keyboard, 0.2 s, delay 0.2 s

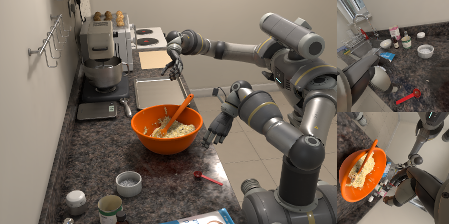R -18 597 1465, -62 49 -61, 74 11 -66, 38, tips 12 14 104, 18 65 105, 3 65 106, -10 65 102, -23 67 92. L 118 683 1080, -31 94 16, 46 0 89, 33, tips 12 -17 104, 20 -62 105, 5 -62 105, -8 -33 56, -18 -33 50. Camera 1769, -1 46 89, 100 3 0

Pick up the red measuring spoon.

R> a6 f12 w2 k3 e3 l7 x1 L> d3 f17 w1 k1 l2
